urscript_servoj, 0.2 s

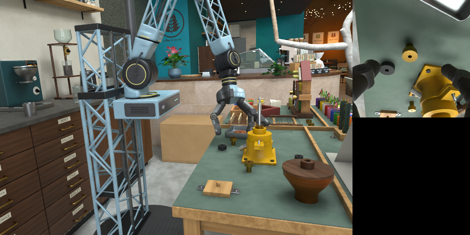R joints -5 19 -5 143 -54 20 42, 473 -75 68, 10 -29 -95, 98 18 5, 96, tips 0 -61 176, 30 122 159, 0 58 178, -30 124 157. Torso joints 480. Camera 544 -1109 349, -28 94 -21, 96 27 -6
servoj([-0.0870, 0.3350, -0.0786, 2.5004, -0.9376, 0.3418, 0.7366])
rq_move(94)
set_thumb([0.000, -0.061, 0.176])
set_index([0.030, 0.122, 0.159])
set_middle([0.000, 0.058, 0.178])
set_ring([-0.030, 0.124, 0.157])
set_torso([0.480])

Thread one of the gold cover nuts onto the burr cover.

servoj([-0.1028, 0.3480, -0.0914, 2.5020, -0.9569, 0.3307, 0.7629])
rq_move(107)
set_thumb([0.000, -0.056, 0.176])
set_index([0.030, 0.125, 0.157])
set_middle([0.000, 0.053, 0.178])
